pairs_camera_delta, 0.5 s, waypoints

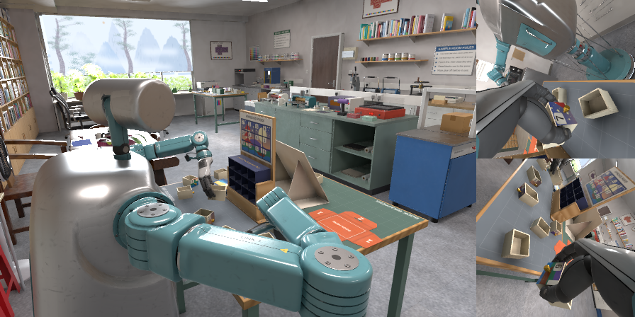R 147 254 828, 37 89 27, 5 -31 95, 48, tips 15 15 124, 21 78 125, 4 78 125. L -108 136 1217, 37 89 27, 4 -30 95, 48, tips 15 -15 124, 21 -78 125, 4 -78 125. Base. Camera 628, -3 -95 -30

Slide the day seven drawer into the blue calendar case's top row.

R: position x=+1 y=+0 z=-1 grip=-14 thumb thumb_x=+1 thumb_y=+20 thumb_z=-3 index index_x=+0 index_y=-12 index_z=-2 middle middle_x=-1 middle_y=-8 middle_z=-2 | L: position x=+0 y=+0 z=-1 rotation rx=+0.0 ry=+0.1 rz=-0.1 grip=-15 thumb thumb_x=+1 thumb_y=-19 thumb_z=-3 index index_x=+0 index_y=+12 index_z=-2 middle middle_x=+0 middle_y=+7 middle_z=-2 | base forward=+6 left=+31 turn_left=-4.3
